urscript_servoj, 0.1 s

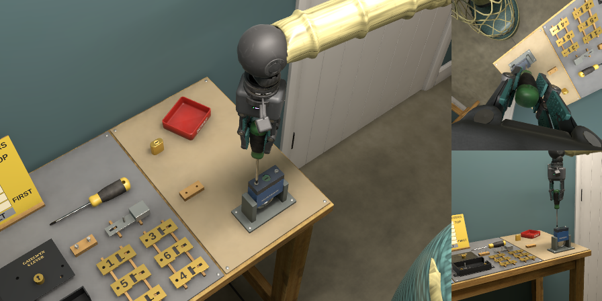R joints 118 6 88 104 -63 -85 -51, 513 241 295, 1 -1 -100, 55 84 0, 31. Torso joints 611. Camera -180 530 1262, 57 -18 -80, -31 -95 0
servoj([2.0644, 0.1009, 1.5290, 1.8136, -1.0999, -1.4753, -0.8828])
rq_move(184)
set_torso([0.611])

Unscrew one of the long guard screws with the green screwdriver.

servoj([1.9964, 0.1026, 1.5855, 1.8167, -1.1473, -1.5334, -1.3158])
rq_move(217)
